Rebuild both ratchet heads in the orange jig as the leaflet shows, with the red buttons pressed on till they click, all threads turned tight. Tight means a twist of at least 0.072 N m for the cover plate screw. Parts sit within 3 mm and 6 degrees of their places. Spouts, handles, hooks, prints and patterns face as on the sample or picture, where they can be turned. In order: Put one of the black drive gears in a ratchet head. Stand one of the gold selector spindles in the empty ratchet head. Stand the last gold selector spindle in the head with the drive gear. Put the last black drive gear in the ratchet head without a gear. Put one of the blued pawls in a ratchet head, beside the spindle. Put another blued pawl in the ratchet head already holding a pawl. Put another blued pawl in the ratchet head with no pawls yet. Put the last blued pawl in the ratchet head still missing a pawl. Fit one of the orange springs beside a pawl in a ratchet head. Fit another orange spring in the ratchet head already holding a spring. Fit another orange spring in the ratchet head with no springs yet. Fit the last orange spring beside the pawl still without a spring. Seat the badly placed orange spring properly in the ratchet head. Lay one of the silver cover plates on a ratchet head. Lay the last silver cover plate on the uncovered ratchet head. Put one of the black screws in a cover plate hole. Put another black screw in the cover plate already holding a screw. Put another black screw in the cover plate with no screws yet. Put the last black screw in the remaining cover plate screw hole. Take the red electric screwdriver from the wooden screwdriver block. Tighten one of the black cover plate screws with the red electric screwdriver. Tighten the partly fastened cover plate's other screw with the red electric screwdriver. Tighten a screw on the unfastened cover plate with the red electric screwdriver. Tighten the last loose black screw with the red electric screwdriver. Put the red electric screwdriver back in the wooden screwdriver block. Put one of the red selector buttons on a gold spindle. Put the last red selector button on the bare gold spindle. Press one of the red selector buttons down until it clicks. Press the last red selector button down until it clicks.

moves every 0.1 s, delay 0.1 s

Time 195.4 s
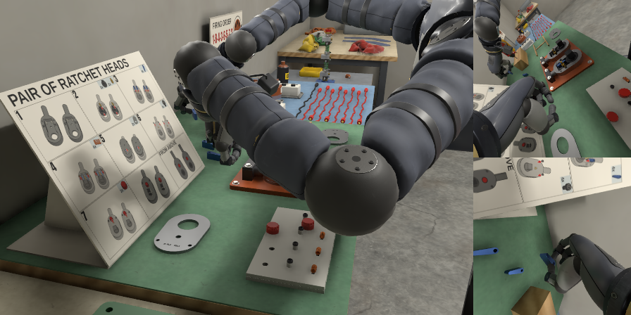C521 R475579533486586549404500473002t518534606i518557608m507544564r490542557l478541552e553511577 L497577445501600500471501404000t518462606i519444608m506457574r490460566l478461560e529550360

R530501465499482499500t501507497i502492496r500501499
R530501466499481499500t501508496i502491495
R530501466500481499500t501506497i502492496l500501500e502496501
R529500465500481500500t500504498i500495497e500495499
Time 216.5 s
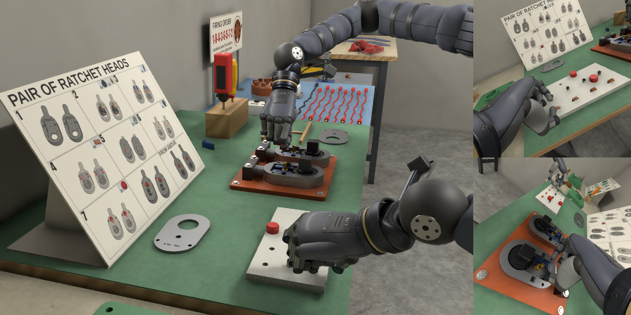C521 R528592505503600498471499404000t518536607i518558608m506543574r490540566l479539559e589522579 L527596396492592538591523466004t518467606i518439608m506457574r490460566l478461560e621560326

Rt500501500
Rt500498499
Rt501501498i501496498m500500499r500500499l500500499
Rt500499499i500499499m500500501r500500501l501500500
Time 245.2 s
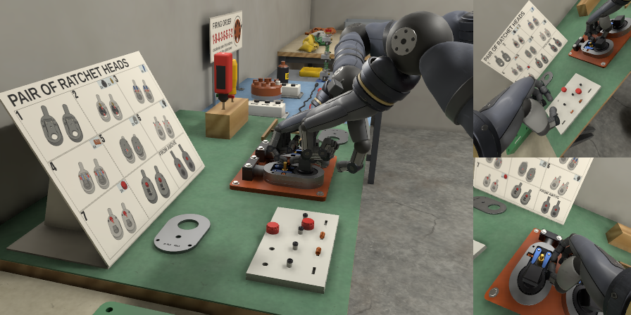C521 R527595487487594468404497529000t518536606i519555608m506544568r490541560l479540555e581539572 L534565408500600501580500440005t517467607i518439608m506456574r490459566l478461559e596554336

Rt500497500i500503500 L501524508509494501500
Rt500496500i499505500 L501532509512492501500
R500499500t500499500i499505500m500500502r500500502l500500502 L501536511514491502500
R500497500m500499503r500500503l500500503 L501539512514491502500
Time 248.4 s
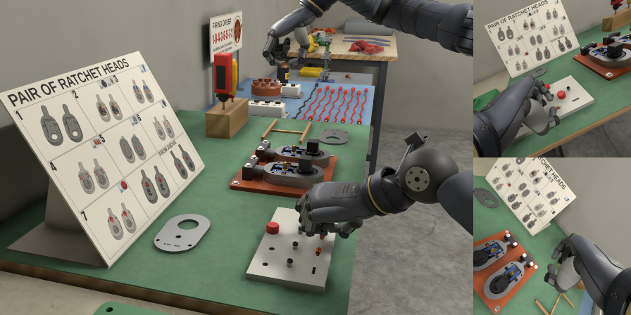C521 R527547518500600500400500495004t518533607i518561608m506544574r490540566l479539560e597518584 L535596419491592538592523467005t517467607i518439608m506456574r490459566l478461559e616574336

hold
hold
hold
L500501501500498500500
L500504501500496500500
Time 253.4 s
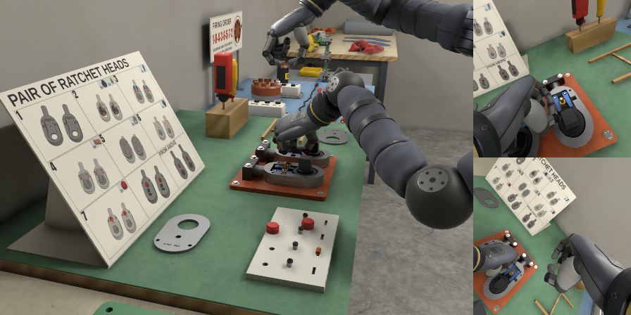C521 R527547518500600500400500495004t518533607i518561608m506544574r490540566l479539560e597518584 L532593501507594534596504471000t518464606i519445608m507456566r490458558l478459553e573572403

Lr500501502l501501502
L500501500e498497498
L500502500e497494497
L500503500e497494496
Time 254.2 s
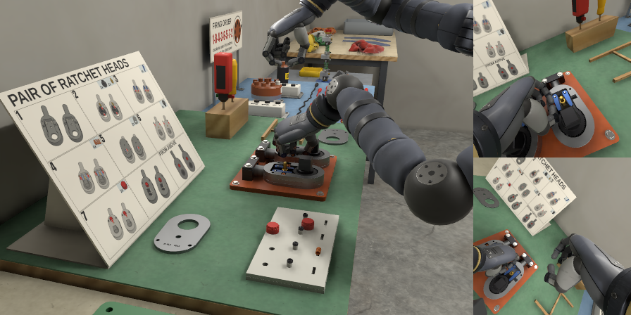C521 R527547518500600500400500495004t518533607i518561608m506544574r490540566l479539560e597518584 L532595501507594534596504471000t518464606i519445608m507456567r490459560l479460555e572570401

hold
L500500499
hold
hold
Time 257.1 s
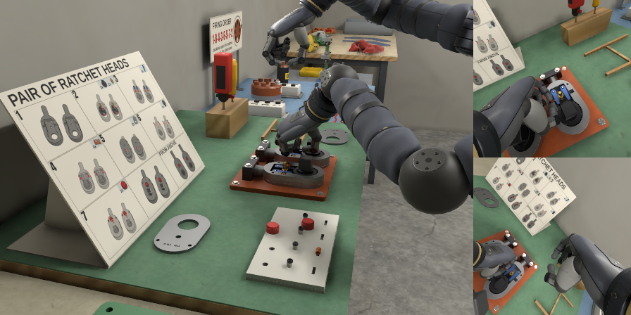C521 R527547518500600500400500495004t518533607i518561608m506544574r490540566l479539560e597518584 L536593500520593529594490466005t518467606i518438608m507456574r490460566l478461559e569564400

L499502499
L500493498
L500484491499501501500
L500478480498502502500
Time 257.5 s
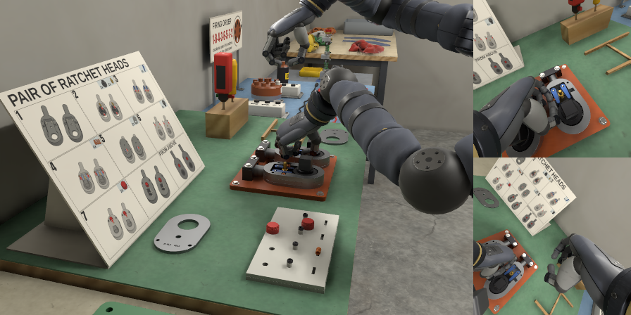C521 R527547518500600500400500495004t518533607i518561608m506544574r490540566l479539560e597518584 L536592499520593529594490466005t518467606i518438608m507456574r490460566l478461559e568563399

L500474469498503502500
L500472462497504503500
L499470458496505503500
L500469457496505503500e498479466
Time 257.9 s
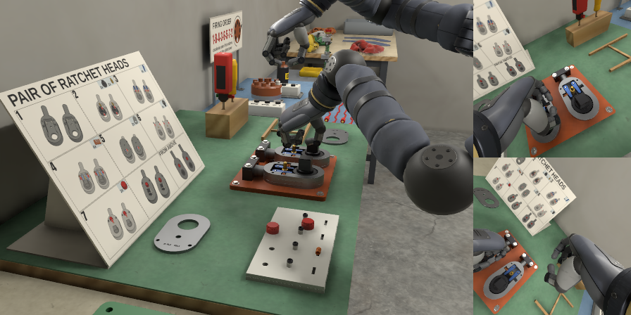C521 R527547518500600500400500495004t518533607i518561608m506544574r490540566l479539560e597518584 L535581485517595525592493462005t518467606i518438608m507456574r490460566l478461559e567558386

R500501498 L500468457496505503500
R501503494 L499469457496504503500
R501507484499501501500 L499470457496504503500
R501513471498502502500 L500469457496505503500
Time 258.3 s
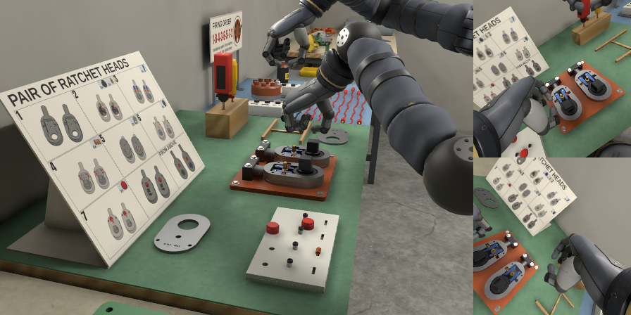C521 R527548515499600499400499495004t518533607i518561608m506544574r490540566l479539560e596518583 L535566464513598517590496456005t518467606i518438608m507456574r490460566l478461559e568550371

R502518459497503503500 L500468457496505503500
R503521453496503503500e471499480 L499469457497504503500
R503522451496503503500e468500476 L499469457497504503500
R503523450496503504500e466503472 L500469457496505503500
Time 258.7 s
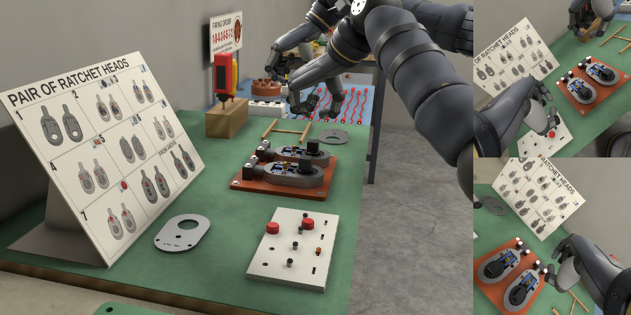C521 R528557495495600494400495500004t518533607i518561608m506544574r490540566l479539560e584518574 L534553445509599512587498450005t518467606i518438608m507456574r490460566l478461559e572542358

R503523450495503504500e466506469 L500469457496505503500
R503522450495503503500e466508465 L500469457496504503500
R503523451496504503500e466510459 L500470457496504503500
R503523451496504503500e468513455 L500470457496504503500
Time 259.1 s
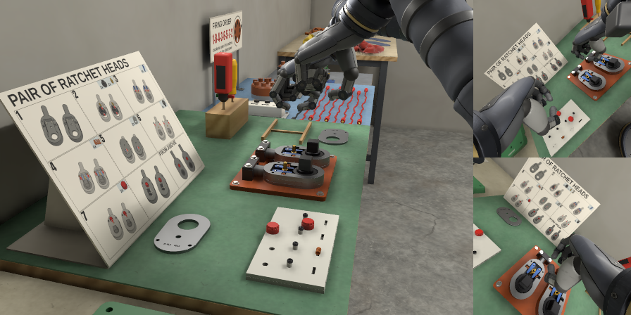C521 R529565476490599489401491504004t518533607i518561608m506544574r490540566l479539560e569521559 L534541428505600506584499445005t518467606i518438608m507456574r490460566l478461559e578535348

R503522450496503504500e472514454 L499471459497504503500
R503522450496503504500e475515452 L500473463497504503500e512487486
R502522451496503503500e479517451 L500479472497503502500e509489490
R502522451495503504500e483519452 L500486483498502501500e507491494
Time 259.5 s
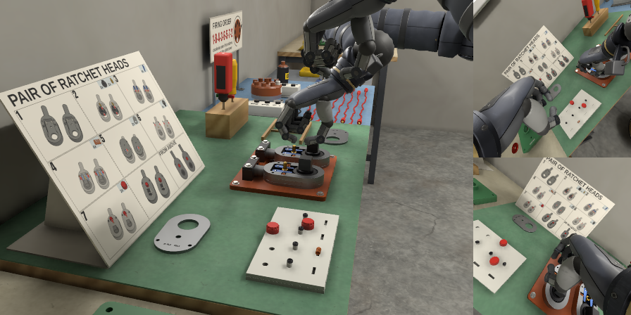C521 R530575455484597484402486510004t518533607i518561608m506544574r490540566l479539560e558527538 L534529411501600501580500441005t518467606i518438608m507456574r490460566l478461559e584530341

R503524451495503504500e488522450 L500495492
R503522451496503504500e491518450
R503522451496503503500e495518450
R503523451496504503500e499520450
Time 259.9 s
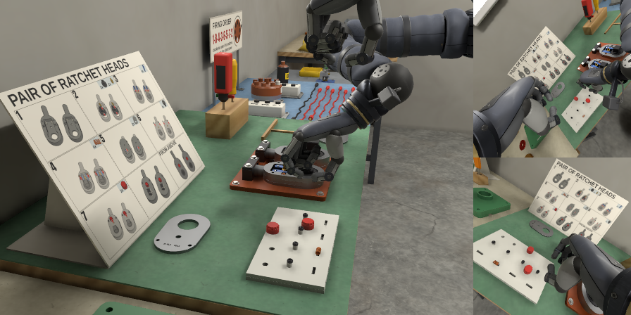C521 R531585433479595479403482515004t518533607i518561608m506544574r490540566l479539560e554536516 L534527408500600500580500439005t518467606i518438608m507456574r490460566l478461559e584529340

R503521452496503504500e503519452
R503520456496503504500e507522455
R502515466496502503500e508522469
R501509480e507519482
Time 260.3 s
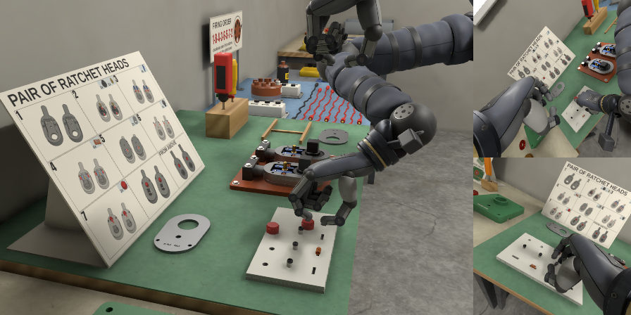C521 R531594413473593475405478521004t518533607i518561608m506544574r490540566l479539560e556545498 L534527408500600500580500440005t518467606i518438608m507456574r490460566l478461559e584529340

R500504491e504512493
hold
hold
hold
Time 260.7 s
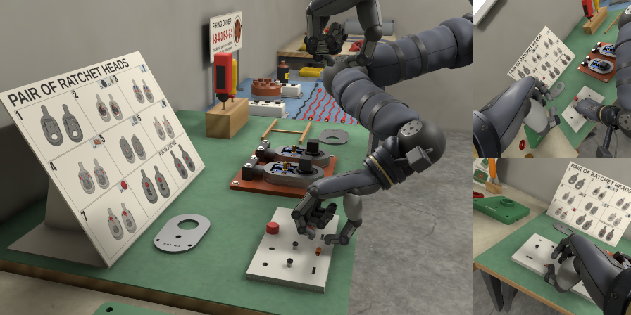C521 R531596409472592473405478522004t518533607i518561608m506544574r490540566l479539560e557548496 L534527408500600500580500440005t518467606i518438608m507456574r490460566l478461559e584529340

R500502500500503500500
R500504500500505500500e505512493
R500507499500505500500e506516494
R499510498500504500500e506515495
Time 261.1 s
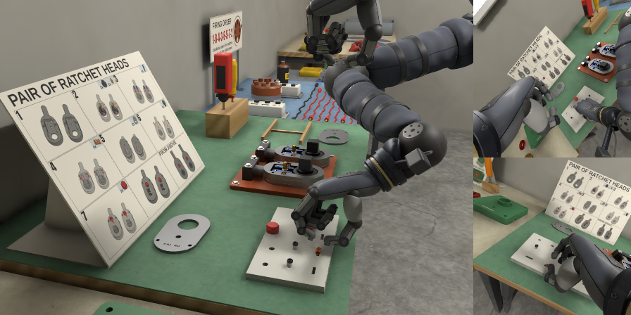C521 R531597409471592475406478526004t518533607i518561608m506544574r490540566l479539560e558552494 L534527408500600500580500440005t518467606i518438608m507456574r490460566l478461559e584529340

R499509498e505513497
R500505499e504511499
R500502500
Rt500499500
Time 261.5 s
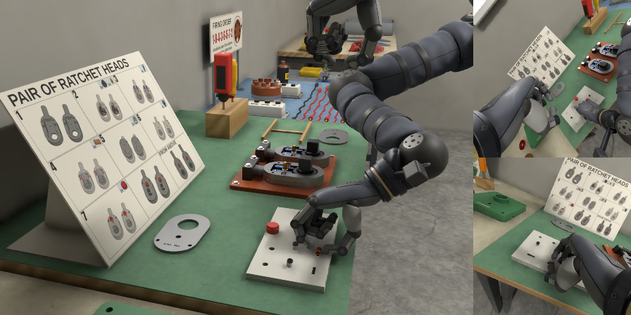C521 R531600408470592475407478529004t518534607i518561608m506544574r490540566l479539560e560556493 L534527408500600500580500440005t518467606i518438608m507456574r490460566l478461559e584529340

hold
Rt499503500i500496500
Rt499504500i500495500
Ri501495500
Ri501495500
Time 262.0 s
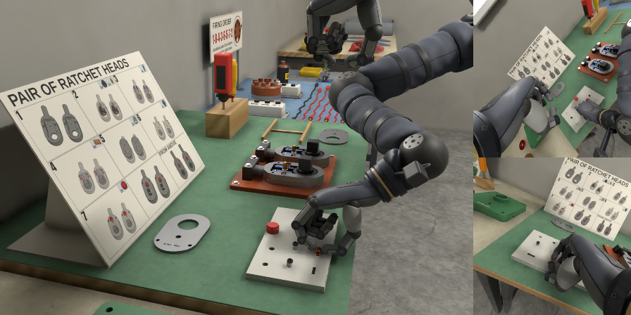C521 R531600408471592475407478529000t517537606i518558608m506544574r490540566l479539560e560556493 L534527408500600500580500440005t518467606i518438608m507456574r490460566l478461559e584529340

Ri501495499
Rt500497500i500499499
Rt500500499i500497498m500500499r500500499l500501498
Rt501502498i501497497m500500497r500500497l500500497
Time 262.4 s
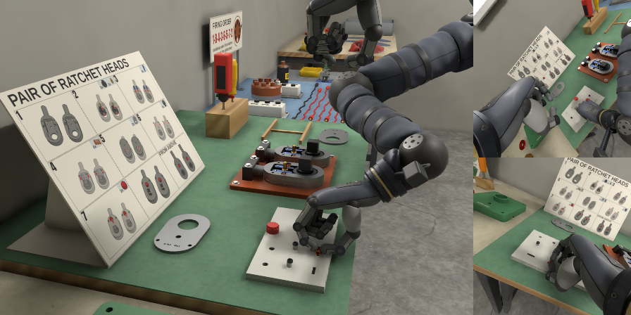C521 R531600409470592475407478529000t517536606i519555608m506544574r490540566l479539560e560556493 L534527408500600500580500440005t518467606i518438608m507456574r490460566l478461559e584529340

Ri501496498
Rm500500497r500500497l501500497
Rt500502500i500498500m500500497r500500497
Ri500498499m500500497
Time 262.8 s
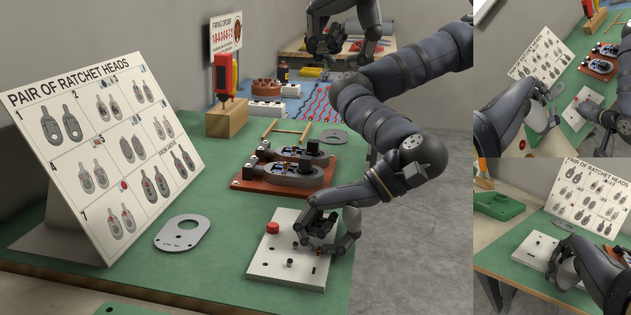C521 R531600408470592475407478529000t518536606i519554608m506544570r490540562l479539556e560556493 L534527408500600500580500440005t518467606i518438608m507456574r490460566l478461559e584529340

Rr500501498l500501499
R500499500
R500497500e502505501
R500492500
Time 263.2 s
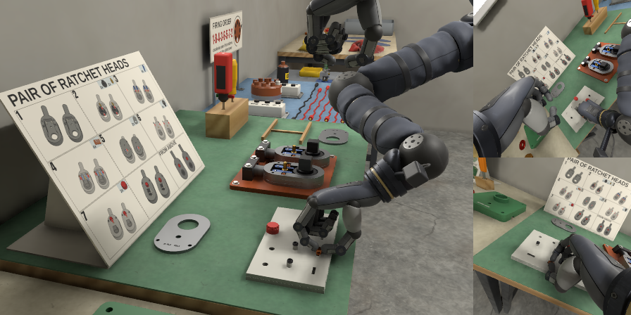C521 R531600408470592475407478529000t518536606i519554608m506544568r490541560l479540555e560557493 L534527408500600500580500440005t518467606i518438608m507456574r490460566l478461559e584529340

R500487500
R500478501
R500470505
R500466515
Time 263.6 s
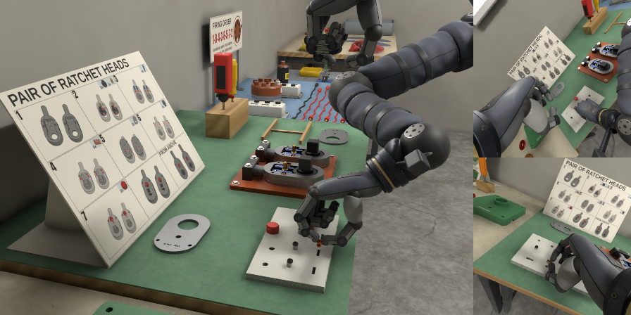C521 R531592409470592475407478529000t518536606i519554608m506544568r490541560l479540555e559554494 L534527408500600500580500440005t518467606i518438608m507456574r490460566l478461559e584529340

R501468527499500499500e491486525
R501478540499500498500e492490538
R501489549499500497500e495496548
R501496552499500497500t500503498i500497499e499499553
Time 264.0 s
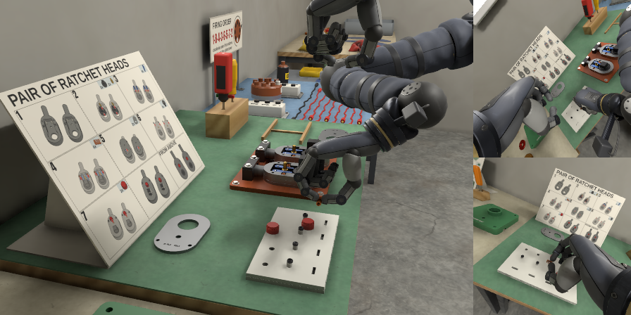C521 R532581425473593474406480529000t518536606i519554608m506544568r490541560l479540555e556550509 L534527408500600500580500440005t518467606i518438608m507456574r490460566l478461559e584529340

R502498552499500497500m500500499e503499554
R502500552499500497500t500504498r500501499l500500499
R502501552m500500498 L501500500
R502500552500500497500t500503499m500500499e516499555
